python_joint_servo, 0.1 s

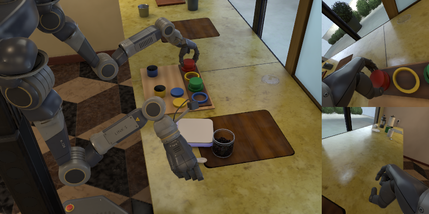R joints 16 15 -22 104 -31 -94 90, 501 -298 99, 41 5 -91, 9 -100 -1, 12, tips 17 28 106, 18 66 108, 6 43 75, -10 40 66, -21 39 59. L joints 14 36 7 68 -7 -66 4, 616 387 55, 1 1 -100, -91 -42 -1, 51, tips 15 -12 124, 24 -78 125, 7 -79 125, -10 -43 56, -22 -41 51. Torso joints 703. Base. Camera 332 -929 887, 8 77 -63, 99 -14 -5
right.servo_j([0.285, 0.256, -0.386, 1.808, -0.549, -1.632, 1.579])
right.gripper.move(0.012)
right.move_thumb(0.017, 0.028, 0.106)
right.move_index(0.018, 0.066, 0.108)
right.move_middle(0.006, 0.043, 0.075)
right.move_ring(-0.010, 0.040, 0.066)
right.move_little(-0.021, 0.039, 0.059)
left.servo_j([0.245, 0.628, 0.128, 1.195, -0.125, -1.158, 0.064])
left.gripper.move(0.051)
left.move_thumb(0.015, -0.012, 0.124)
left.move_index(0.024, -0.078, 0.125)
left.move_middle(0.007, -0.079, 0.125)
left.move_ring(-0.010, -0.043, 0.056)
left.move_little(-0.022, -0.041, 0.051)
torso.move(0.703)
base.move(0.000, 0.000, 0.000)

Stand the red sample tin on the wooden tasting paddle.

right.servo_j([0.284, 0.258, -0.386, 1.808, -0.549, -1.633, 1.579])
right.move_index(0.018, 0.065, 0.108)
left.servo_j([0.245, 0.625, 0.127, 1.191, -0.125, -1.155, 0.065])
left.gripper.move(0.053)
left.move_thumb(0.015, -0.010, 0.124)
left.move_index(0.024, -0.080, 0.125)
left.move_middle(0.007, -0.081, 0.125)
left.move_ring(-0.010, -0.042, 0.056)
left.move_little(-0.021, -0.041, 0.051)
